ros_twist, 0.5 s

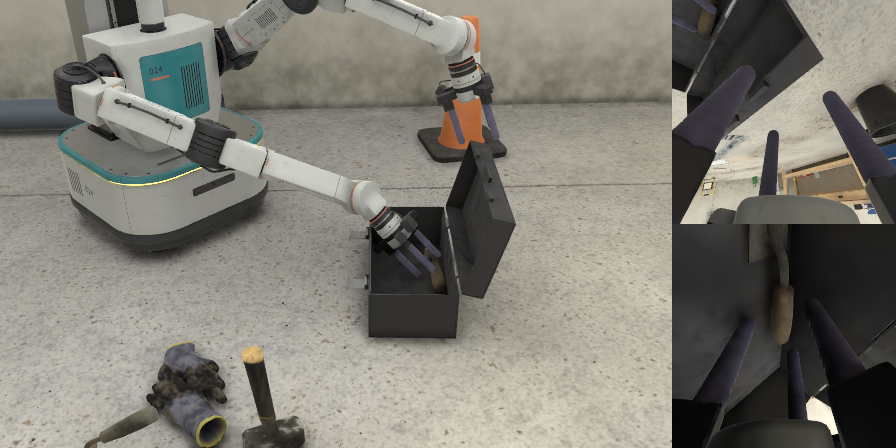R 802 247 48, 65 32 -68, -11 94 34, 67. L 819 412 363, 32 15 -93, -21 97 9, 90. Camera 1681 -910 1023, -62 59 -51, 70 71 -3

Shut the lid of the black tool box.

right_twist: {linear: {x: 0.001, y: -0.001, z: 0.145}, angular: {x: 0.00, y: 0.00, z: 0.00}}
right_gripper: {position: 0.067}
left_twist: {linear: {x: 0.000, y: 0.000, z: 0.000}, angular: {x: 0.00, y: 0.00, z: 0.00}}
left_gripper: {position: 0.090}
